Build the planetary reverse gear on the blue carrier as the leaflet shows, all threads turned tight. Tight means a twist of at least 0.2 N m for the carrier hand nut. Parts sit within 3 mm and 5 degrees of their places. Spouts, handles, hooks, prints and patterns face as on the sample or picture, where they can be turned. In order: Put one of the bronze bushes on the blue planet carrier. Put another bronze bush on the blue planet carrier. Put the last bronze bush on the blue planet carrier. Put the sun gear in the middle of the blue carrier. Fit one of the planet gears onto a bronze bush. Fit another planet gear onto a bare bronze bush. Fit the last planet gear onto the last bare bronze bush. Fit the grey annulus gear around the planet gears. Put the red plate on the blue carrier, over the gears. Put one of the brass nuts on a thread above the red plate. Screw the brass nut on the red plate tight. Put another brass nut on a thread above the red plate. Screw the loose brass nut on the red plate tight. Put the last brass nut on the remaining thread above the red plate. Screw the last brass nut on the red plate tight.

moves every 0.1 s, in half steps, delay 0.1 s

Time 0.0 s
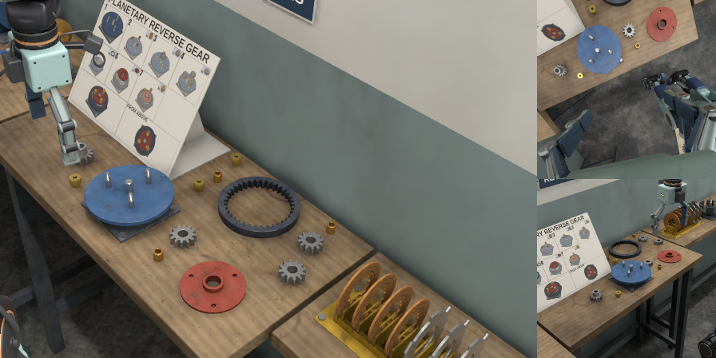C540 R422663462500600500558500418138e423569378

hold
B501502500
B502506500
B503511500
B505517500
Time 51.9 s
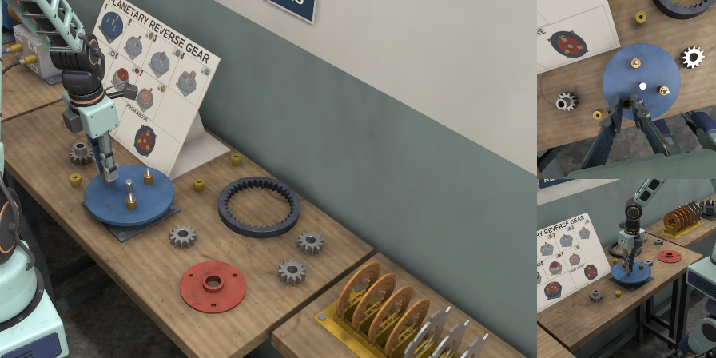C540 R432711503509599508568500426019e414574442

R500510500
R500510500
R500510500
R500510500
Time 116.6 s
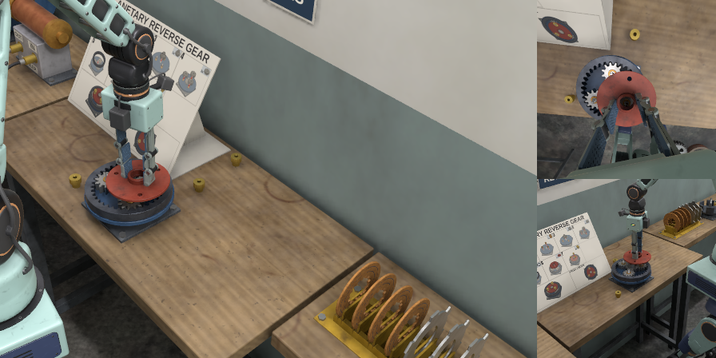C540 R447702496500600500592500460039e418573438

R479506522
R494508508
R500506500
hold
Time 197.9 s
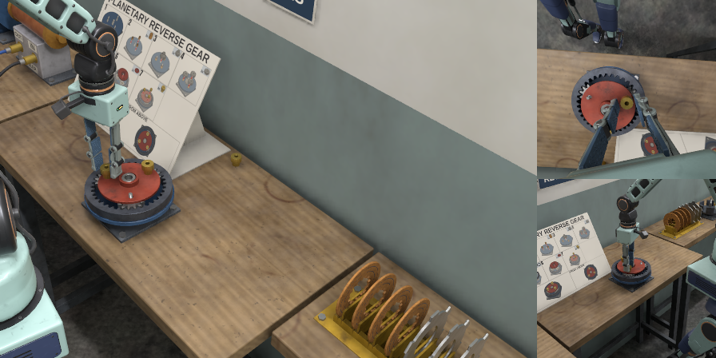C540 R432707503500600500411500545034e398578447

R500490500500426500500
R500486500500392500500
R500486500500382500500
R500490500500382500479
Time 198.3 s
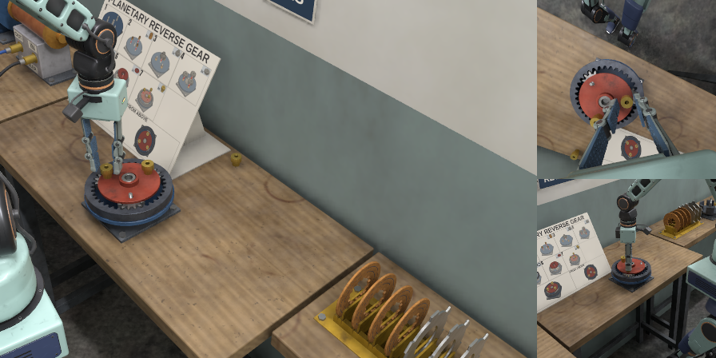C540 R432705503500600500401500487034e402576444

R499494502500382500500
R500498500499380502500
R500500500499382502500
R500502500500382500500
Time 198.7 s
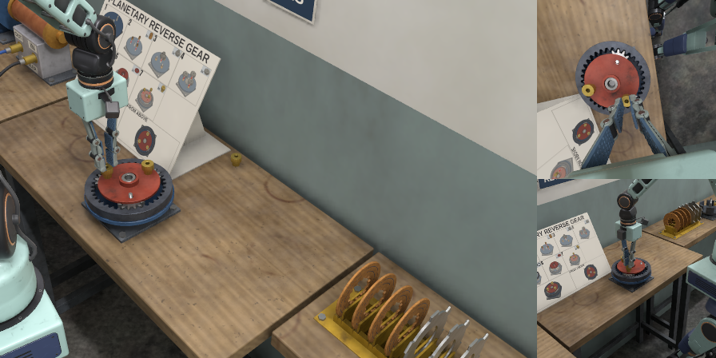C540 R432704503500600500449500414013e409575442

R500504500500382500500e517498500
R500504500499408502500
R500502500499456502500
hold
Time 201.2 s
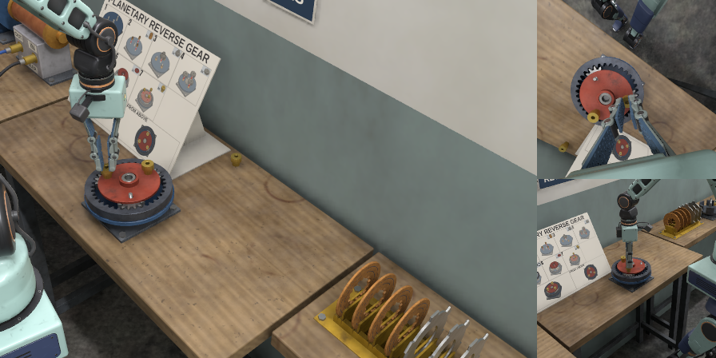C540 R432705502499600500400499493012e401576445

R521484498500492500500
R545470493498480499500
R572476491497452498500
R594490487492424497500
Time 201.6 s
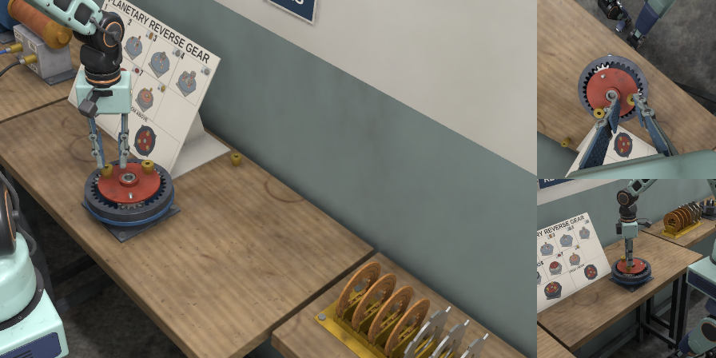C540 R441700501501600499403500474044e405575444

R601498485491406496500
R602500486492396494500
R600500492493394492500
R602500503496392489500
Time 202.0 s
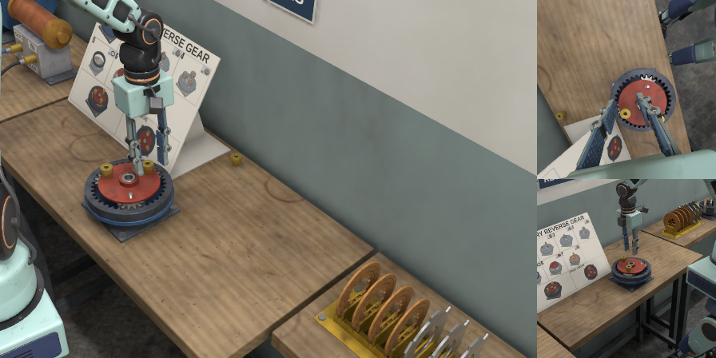C540 R461700499506600495438500421044e416577447

R598500522497392488500
R589500541500394487500
R577500564501392488500
R561502580503392490500
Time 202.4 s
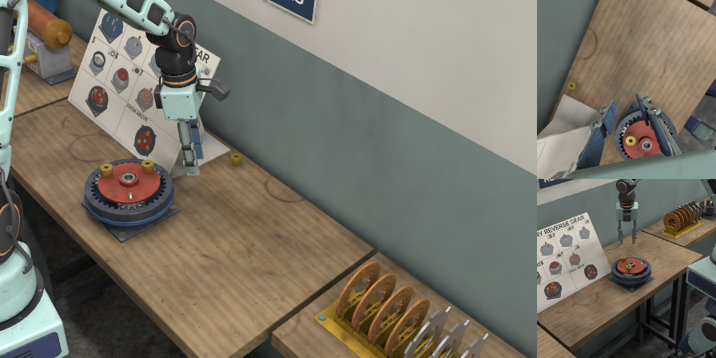C540 R481700505516599503514500401044e427580449

R547502592506394489500
R540502594510394490500
R536510596510392493500
R534522592511396496500
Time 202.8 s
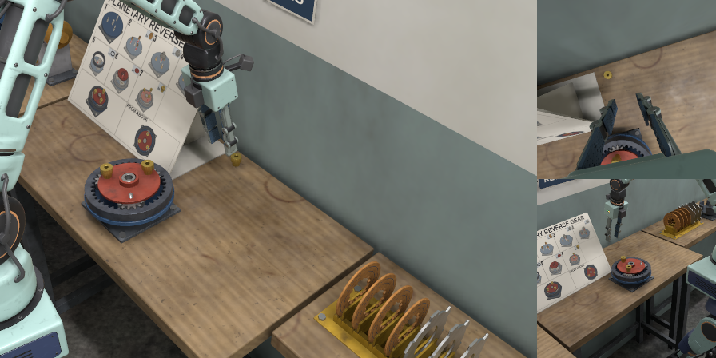C540 R491700525514597520582500442044e442586451

R526542579511410498500
R519556561511428498500
R510558537508454499500
R504552518504478501500
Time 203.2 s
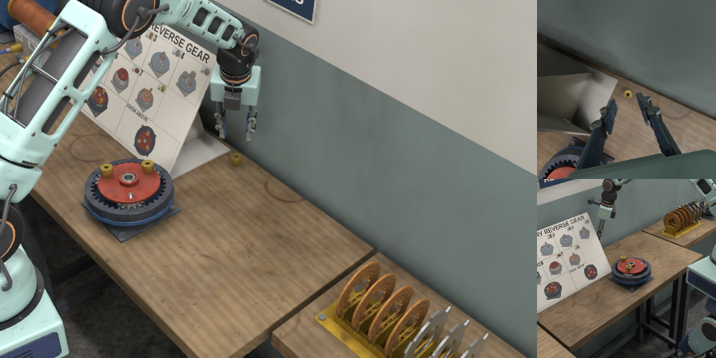C540 R497710540500595530600500500044e460599454

R498538506503492500500
R497524500
R497510500500500500500
hold
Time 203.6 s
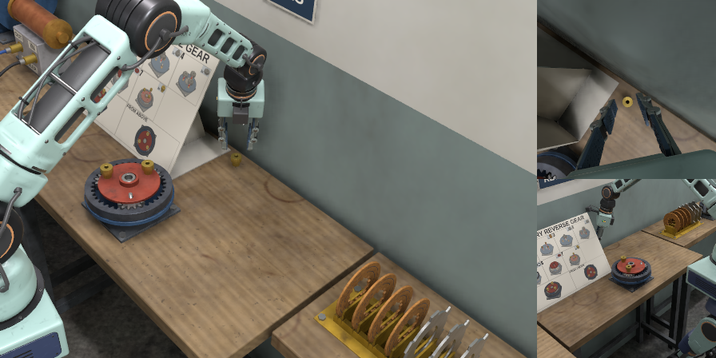C540 R497717542498595532600500506044e463603455

hold
hold
R500512497
R500526497
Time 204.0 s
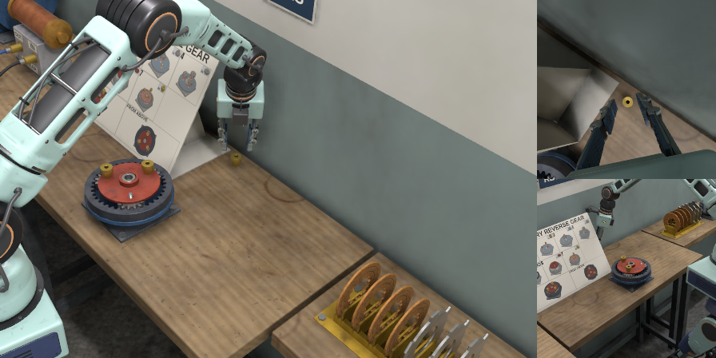C540 R497718542498595531600500506044e463603455

R501534498
R500532500
R500522500
R500514500500500500471
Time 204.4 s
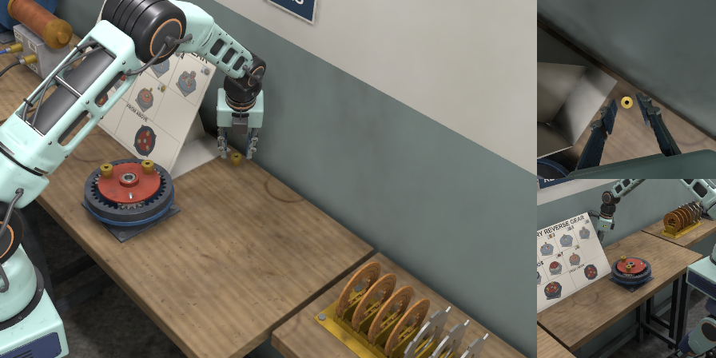C540 R497724542498595531600500506044e464606457

hold
R500502500
hold
hold
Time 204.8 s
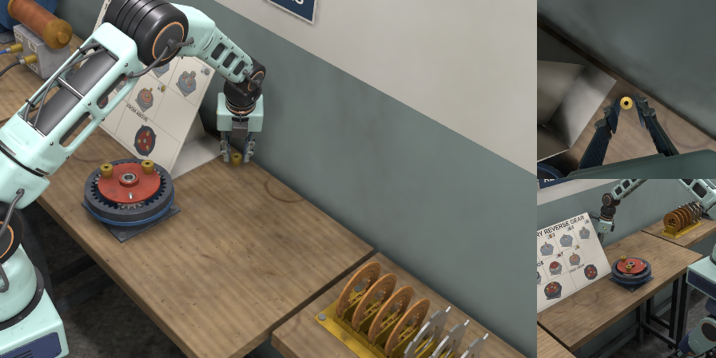C540 R497725542498595531600500506025e465607457

hold
R500498500
R500488500
R500474500
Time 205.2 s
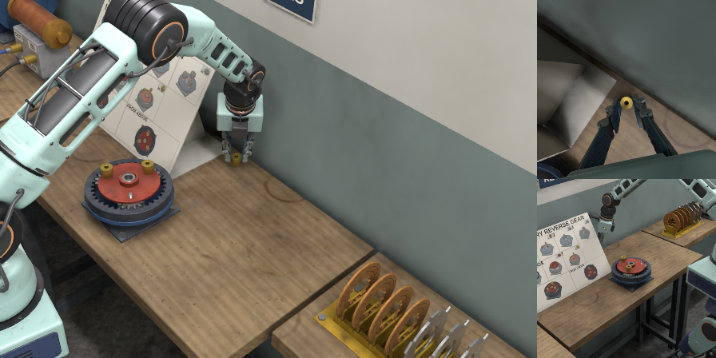C540 R497725541498595531600500506025e464606457

R498450499500496500500
R498428496500488500500
R487410488500458500500e499466464
R473408475500424500500e514476458
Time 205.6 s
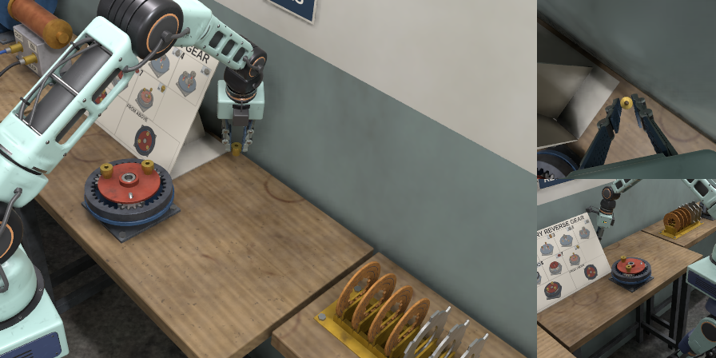C540 R496712541496595531599500514025e463600452

R456422458499402502500
R443442443499388502500
R433466433500384503500
R429482428500384503500
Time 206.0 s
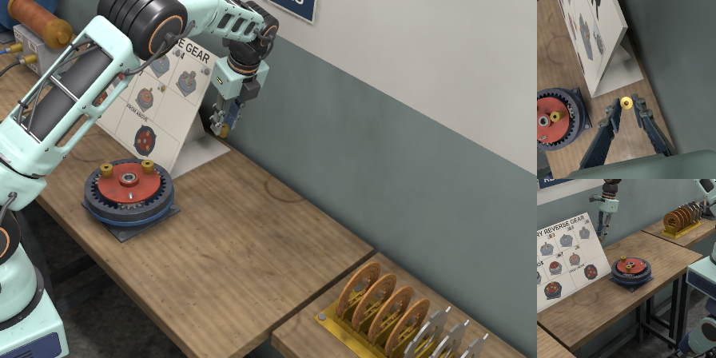C540 R486697531476595520563499578025e467597443

R426494425499384502500
R424500424499382502500
R426502425499384502500
R427502424499384502500
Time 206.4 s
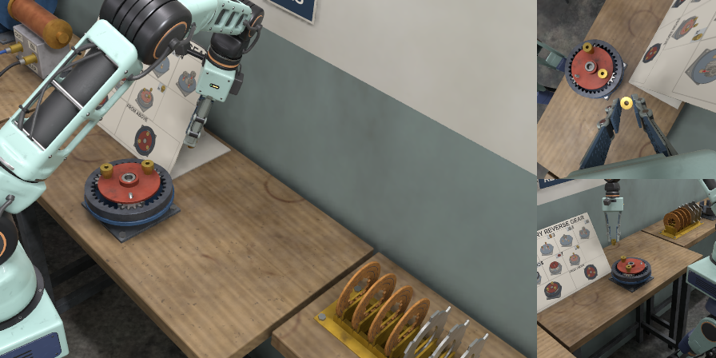C540 R470696514469595495481499598025e467595440

R426500425498384499500
R427500427500386500500
R434504431499400502500
R442510440499420502500
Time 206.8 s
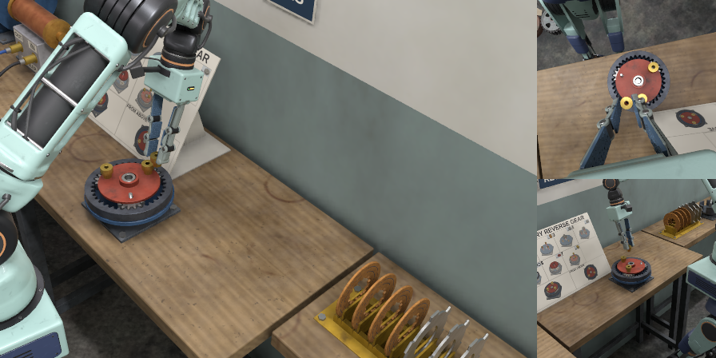C540 R455696498485595474413500550025e461589438

R458520456499450502500
R470528470499474502500
R485528487499490502500
R495520496
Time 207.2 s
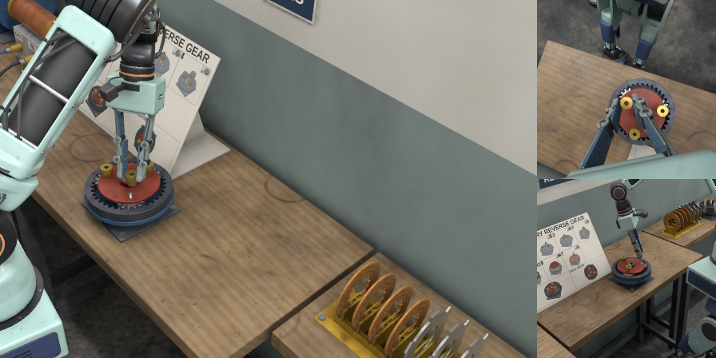C540 R446701489494595469402500518025e459587437

R498510499
hold
hold
hold
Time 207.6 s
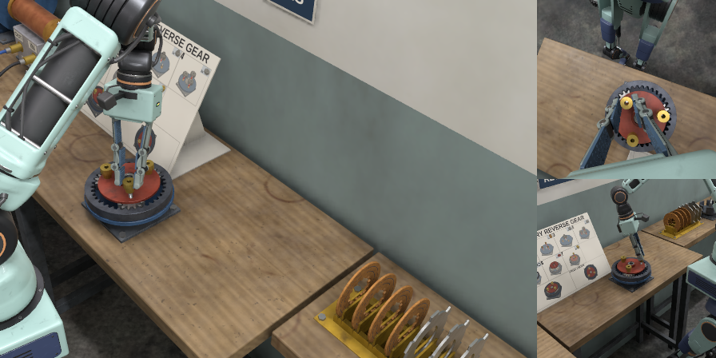C540 R446703489494595469402500518025e459588438

hold
R502502501
R502504501
R502506501
R500506500
R500506500
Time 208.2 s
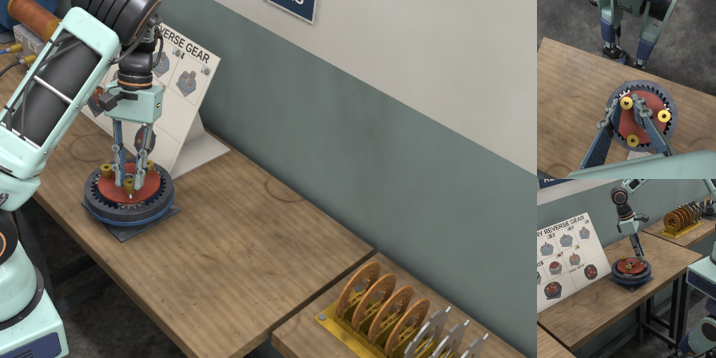C540 R446704489494595469402500518025e460588438

R501506498
R500506500
R500506500
R500508503
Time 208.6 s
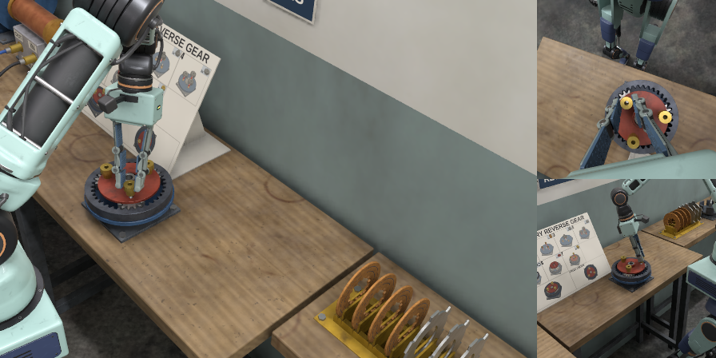C540 R446705489494595469402500518025e460589439

hold
R500500500
R500500503
hold
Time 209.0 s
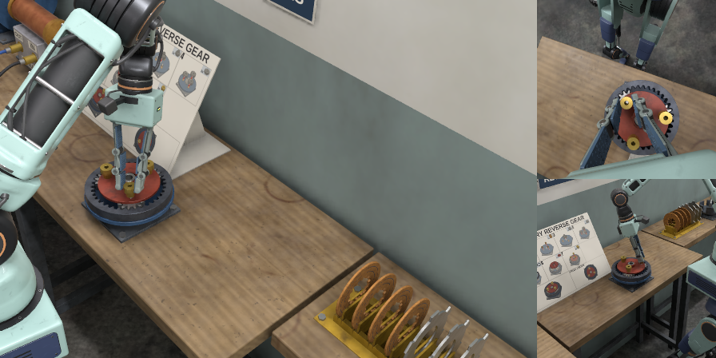C540 R446705489494595469402500518025e460589439

hold
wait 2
R503500502500550500500
R506500499500600500500
R506500499501620498500
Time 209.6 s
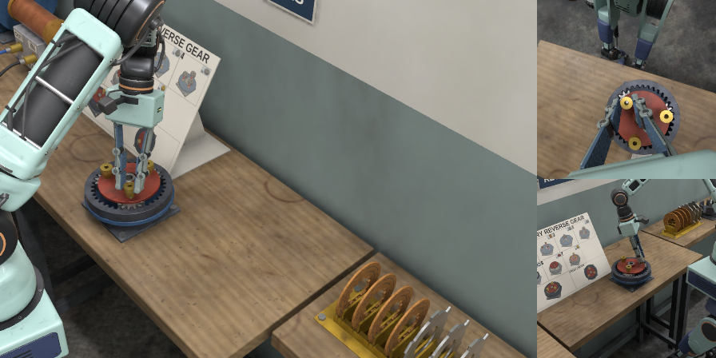C540 R447705489486595471409500542025e461588436

R505500496501620498500
R504500495500622497500
R502500494498620499500
R502500494498618499500
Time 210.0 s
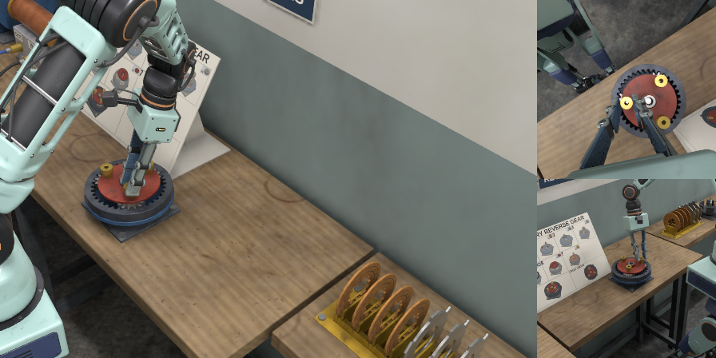C540 R447706488469595494477499597025e457581425

R500500493498620499500
R499500492497620500500
R496500492496620499500
R496500492494618501500
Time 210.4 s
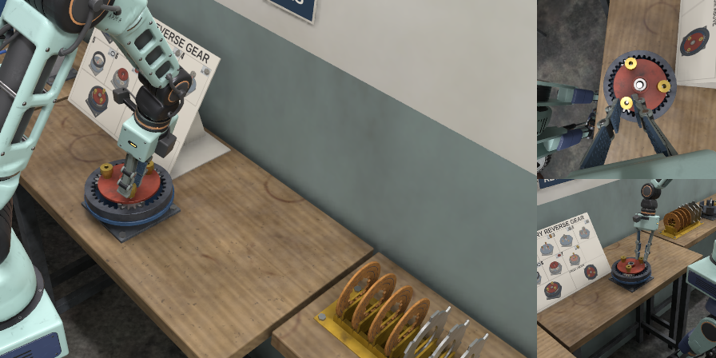C540 R447706487475594521562498579025e442572417

R495500494496614502500
R495500494496596502500
R495500494498572503500
R495500494498562503500
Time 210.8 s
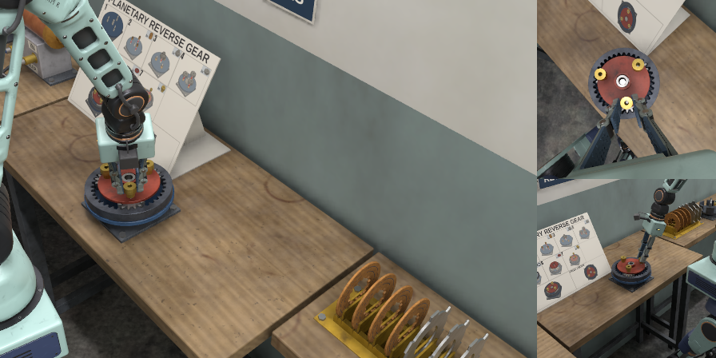C540 R446706487497595532599499513025e427568417

R495500494498560503500
R494500495498556503500
R494500495498550503500
R494500495500546503500
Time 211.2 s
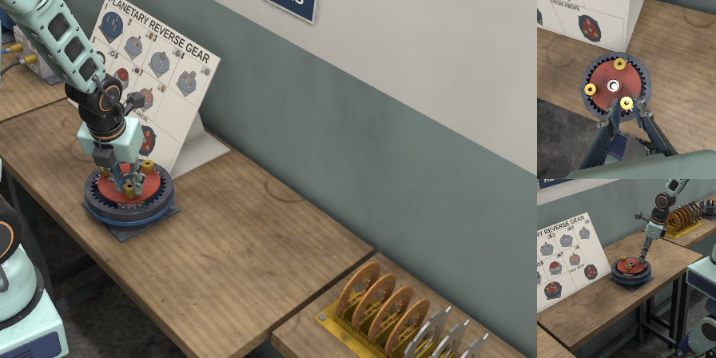C540 R446706487510595530596499471025e420567419

R494500495500546503500
R494500495499548504500
R492500497498554503500
R494500498499562502500
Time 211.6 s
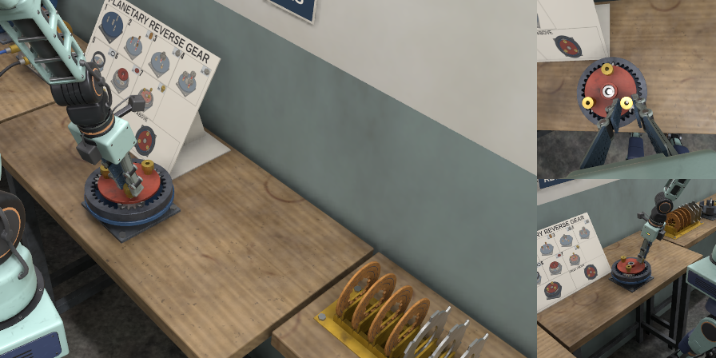C540 R446706487520595525579500439025e416567422

R494500498502564501500
R493500500500574503500
R494500501500596503500
R495500504502612501500
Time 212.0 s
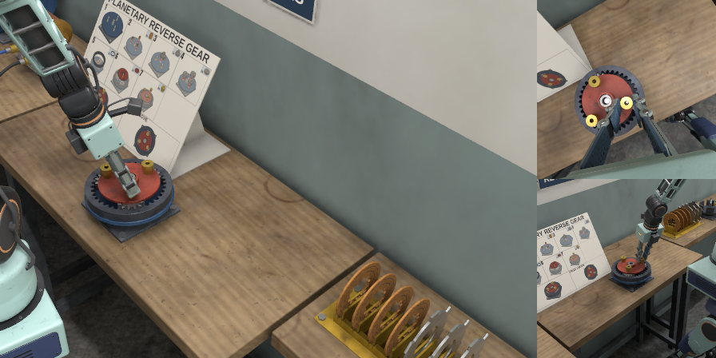C540 R445706488530595508527500404025e413569430

R496500505500618500500
R496500505501618498500
R499500504501618498500
R499500504501600498510
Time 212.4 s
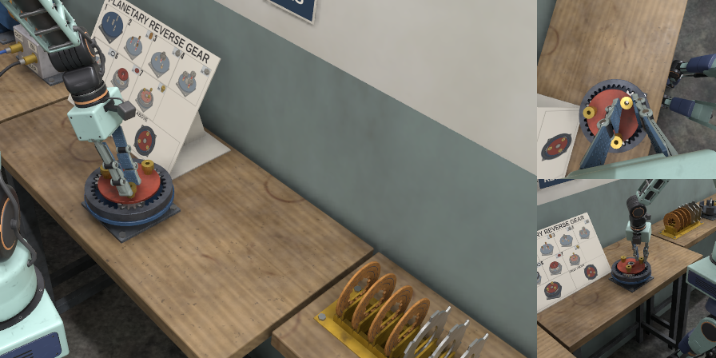C540 R445706488527595484452499412025e412575444

R498500503501556498509
hold
hold
R500500500503482500500
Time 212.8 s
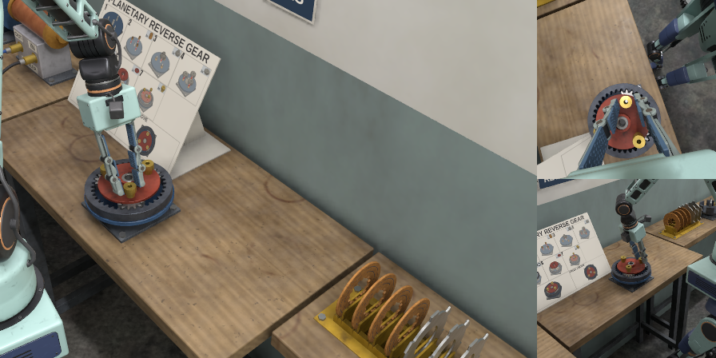C540 R445706489520595476424499435034e412577447

R500500497505436504500
R498498493504396505500
R499498492502382507500
R499500494501386508500
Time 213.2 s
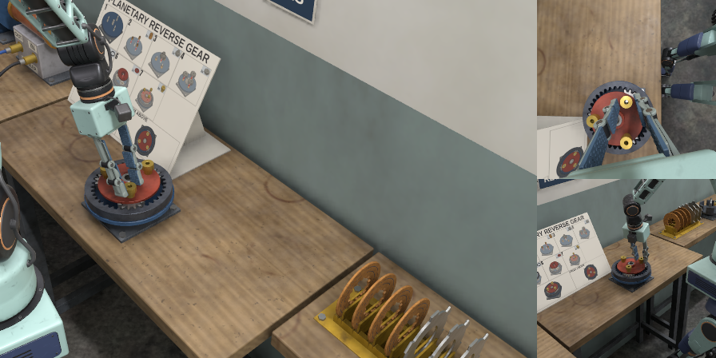C540 R445706488527596491469500405034e413572436

R501502496500394507500
R502500497498400506500
R502500497498410506500
R504500498496416505500
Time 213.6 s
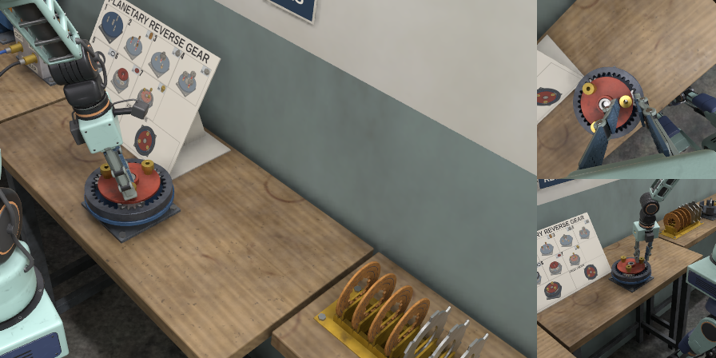C540 R445706487521597511546500411034e417569426

R502500497495420504500
R503500500495418504500
R503500500495416504500
R503500500495412504500
